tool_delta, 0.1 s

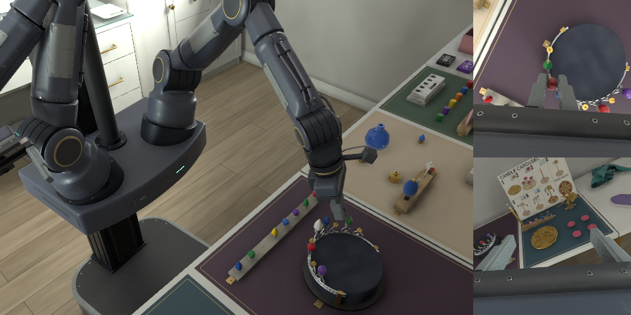R -383 508 494, 62 36 -70, -78 27 -56, 110. L 232 679 613, 33 94 -11, -31 0 -95, 17. Base. Camera 809, 0 65 76, 100 0 0

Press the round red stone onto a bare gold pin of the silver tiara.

R500500500 L495500510500500500484 B500500500
